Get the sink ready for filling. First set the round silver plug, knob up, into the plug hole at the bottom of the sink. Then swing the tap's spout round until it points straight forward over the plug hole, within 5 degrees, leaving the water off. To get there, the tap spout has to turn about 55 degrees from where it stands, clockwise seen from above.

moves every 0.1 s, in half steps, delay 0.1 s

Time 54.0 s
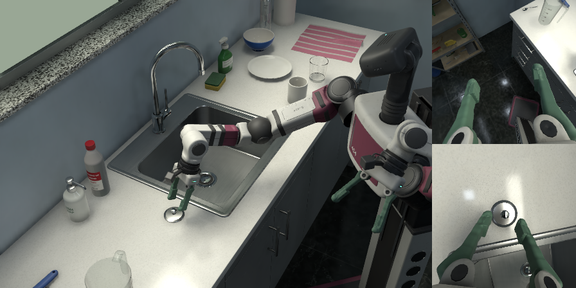C540 R458802533469592477441500581046e527760575 L571720446446576463435491575100e650686435

R489526494
R493518497
hold
R500500498
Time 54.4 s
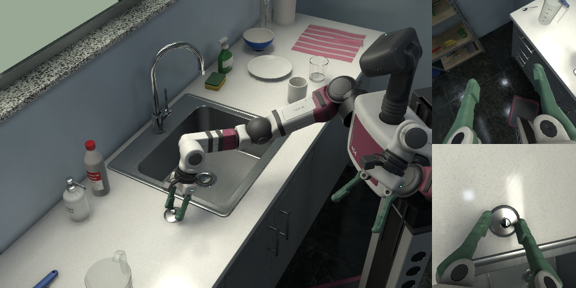C540 R456808532468592477442500581046e527758573 L571720446446576463435491575100e650686435

hold
hold
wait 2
R498500502
hold
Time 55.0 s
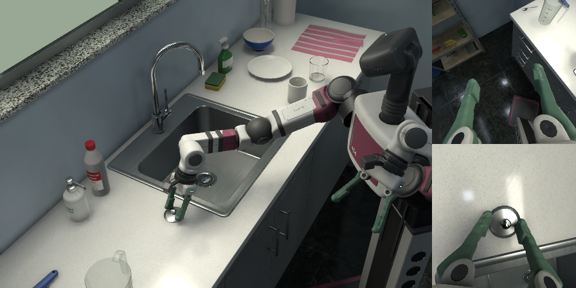C540 R456808532468592477442500581046e527758573 L571720446446576463435491575100e650686435

hold
hold
R500500500500500500460
R500500500500500500460
R500500500500500500460
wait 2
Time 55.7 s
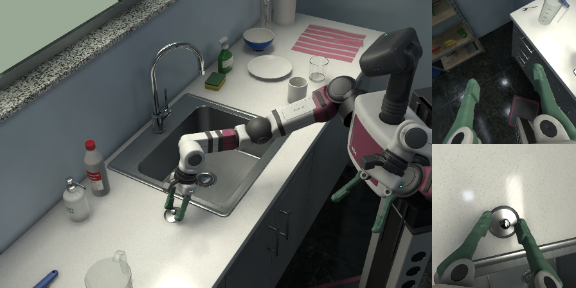C540 R456808532468592477442500581044e527758573 L571720446446576463435491575100e650686435

R500500500500500500460
hold
hold
hold
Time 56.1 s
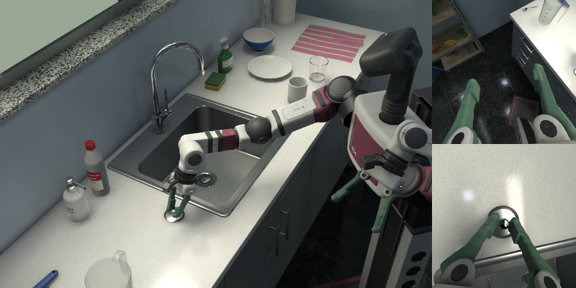C540 R456808532468592477442500581019e527758573 L571720446446576463435491575100e650686435

hold
hold
hold
R502486502
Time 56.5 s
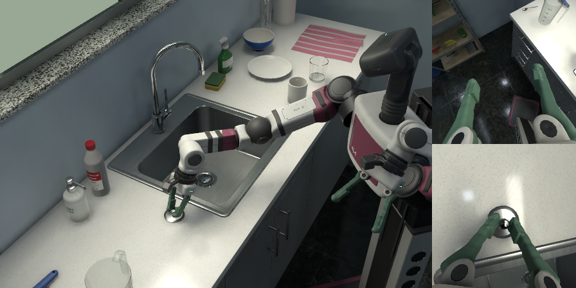C540 R456808532468592477442500581019e527758573 L571720446446576463435491575100e650686435

R503464504
R506442515500504500500
R515424530500510500500
R522430549500518498500
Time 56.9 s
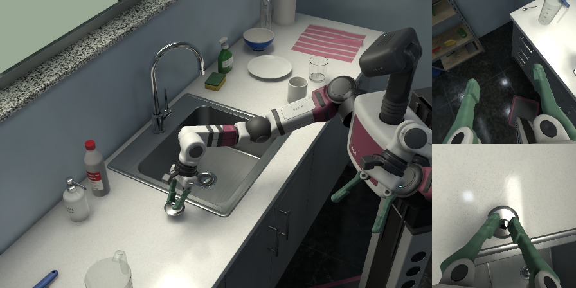C540 R457798534467592478443500582019e527758575 L571720446446576463435491575100e650686435

R531452568500526498500
R535476577500532498500
R535496581500534498500
R535510581502534498500
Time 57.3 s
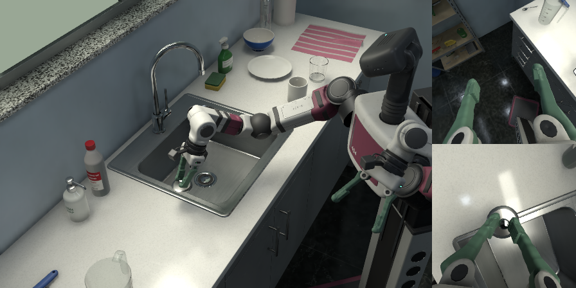C540 R465789551463592486464500593019e530765589 L571720446446576463435491575100e650686435

R537522579502534498500
R537536577500534500500
R535552577500532500500
R531564570500530498500
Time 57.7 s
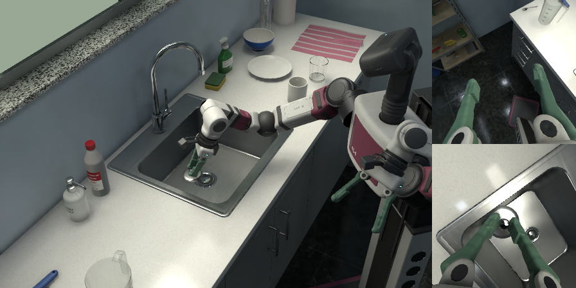C540 R473797568461592496489500599019e537773602 L571720446446576463435491575100e650687435

R528572562500526498500
R525578557500522500500
R525580553500522500500
R523572545500520500500
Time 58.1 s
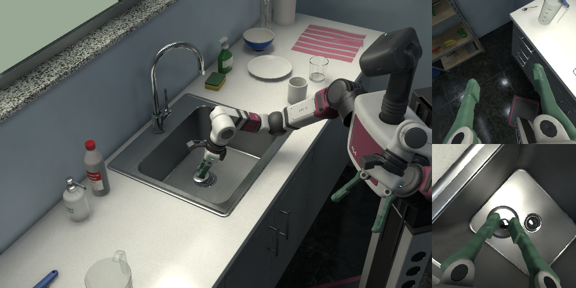C540 R478814582461592503508500600019e548781610 L571720446446576463435491575100e650686435

R518558536502514500500
R512538524502508500500
R506516509500504500500
hold
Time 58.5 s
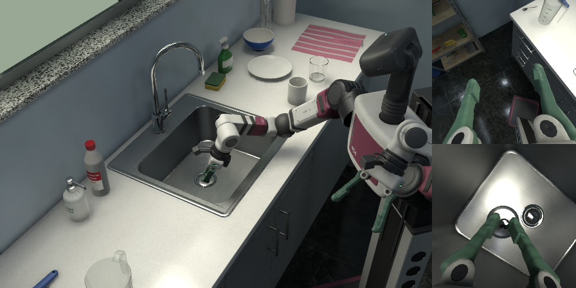C540 R481823587462592506516500599019e553785613 L571720446446576463435491575100e650686435

hold
R498510525
R496526551
R496538574
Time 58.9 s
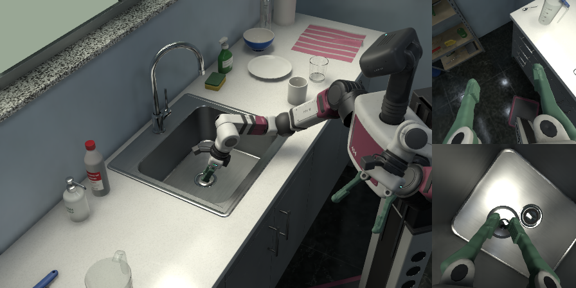C540 R481825591462592506516500599019e554784614 L571720446446576463435491575100e650686435

R494544586
R494546590
R496550586
R496558565
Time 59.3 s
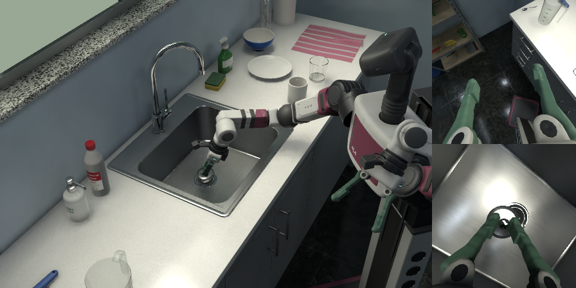C540 R479836612462592506516500599019e558781624 L571720446446576463435491576100e650686435

R496562541
R499554518
R501542504
R500532498
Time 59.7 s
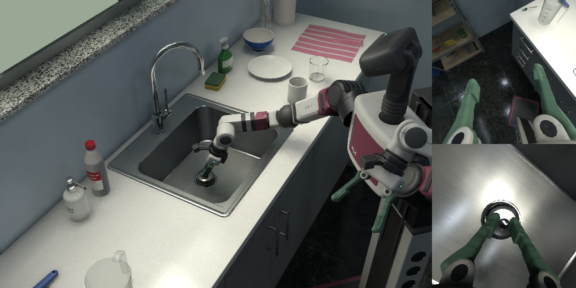C540 R479848618462592506516500599019e558782621 L571720446446576463435491575100e650687435

R499526496
R502526498
R502534500
R504536499
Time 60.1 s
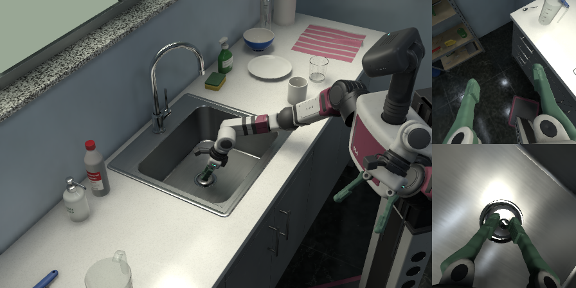C540 R479850618459591507515500599019e557783619 L573720446446575463435490575100e650686435

hold
hold
hold
R502516500
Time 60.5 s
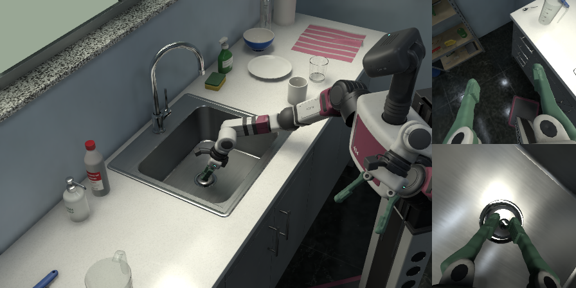C540 R479850618459591507515500599018e557783620 L573720446446575463435490575100e650687435

R502500500
R502498500
R502496498
hold
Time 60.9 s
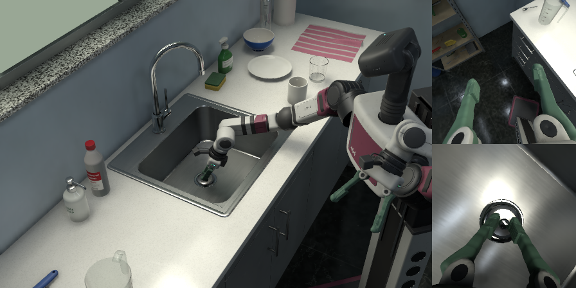C540 R479850618462592506515500599019e557783621 L571720446446576463435491575100e650687435

hold
R502496498500500500540
R502496498500500500540
R502496498500500500540
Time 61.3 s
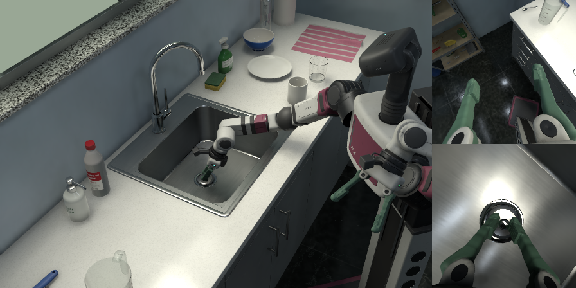C540 R479850618462592506515500599019e557783620 L571720446446576463435491575100e650686435

R502496498500500500540
R502496498500500500540
R502500500500500500538
hold
